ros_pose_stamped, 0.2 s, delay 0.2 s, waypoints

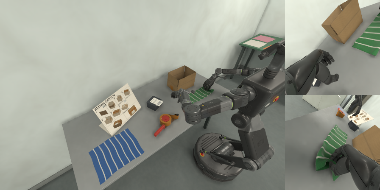R 452 -149 813, 0 6 -100, 0 100 6, 3, tips 16 43 120, 20 60 123, 4 63 123, -13 63 122, -28 65 110. L 436 331 933, 9 -3 -100, -94 34 -9, 44, tips 15 -18 124, 21 -77 125, 4 -76 125, -13 -77 121, -28 -79 109. Base. Camera -254 1032 1876, 67 -33 -67, -50 -86 -8
right_pose: {position: {x: 0.4523, y: -0.1486, z: 0.8131}, orientation: {x: -0.002, y: 1.000, z: 0.030, w: 0.003}}
right_gripper: {position: 0.0030}
right_thumb: {thumb_x: 0.0162, thumb_y: 0.0432, thumb_z: 0.1196}
right_index: {index_x: 0.0204, index_y: 0.0596, index_z: 0.1233}
right_middle: {middle_x: 0.0039, middle_y: 0.0628, middle_z: 0.1234}
right_ring: {ring_x: -0.0126, ring_y: 0.0631, ring_z: 0.1218}
right_little: {little_x: -0.0277, little_y: 0.0655, little_z: 0.1096}
left_pose: {position: {x: 0.4357, y: 0.3308, z: 0.9329}, orientation: {x: -0.575, y: 0.817, z: -0.035, w: 0.027}}
left_gripper: {position: 0.0440}
left_thumb: {thumb_x: 0.0145, thumb_y: -0.0175, thumb_z: 0.1244}
left_index: {index_x: 0.0208, index_y: -0.0767, index_z: 0.1251}
left_middle: {middle_x: 0.0037, middle_y: -0.0764, middle_z: 0.1253}
left_ring: {ring_x: -0.0126, ring_y: -0.0773, ring_z: 0.1215}
left_little: {little_x: -0.0279, little_y: -0.0792, little_z: 0.1092}
base: {forward: 0.0000, left: 0.0000, turn_left: 0.000}

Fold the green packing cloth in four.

right_pose: {position: {x: 0.4519, y: -0.1472, z: 0.8130}, orientation: {x: -0.002, y: 1.000, z: 0.030, w: 0.003}}
right_gripper: {position: 0.0000}
right_thumb: {thumb_x: 0.0190, thumb_y: 0.0609, thumb_z: 0.1106}
right_index: {index_x: 0.0204, index_y: 0.0466, index_z: 0.1193}
right_middle: {middle_x: 0.0039, middle_y: 0.0558, middle_z: 0.1214}
right_ring: {ring_x: -0.0126, ring_y: 0.0601, ring_z: 0.1218}
right_little: {little_x: -0.0277, little_y: 0.0615, little_z: 0.1096}
left_pose: {position: {x: 0.4354, y: 0.3311, z: 0.9331}, orientation: {x: -0.575, y: 0.817, z: -0.035, w: 0.027}}
left_thumb: {thumb_x: 0.0148, thumb_y: -0.0185, thumb_z: 0.1244}
left_index: {index_x: 0.0208, index_y: -0.0769, index_z: 0.1251}
left_middle: {middle_x: 0.0037, middle_y: -0.0762, middle_z: 0.1252}
left_ring: {ring_x: -0.0126, ring_y: -0.0775, ring_z: 0.1215}
left_little: {little_x: -0.0278, little_y: -0.0793, little_z: 0.1092}
base: {forward: 0.0003, left: 0.0004, turn_left: 0.000}
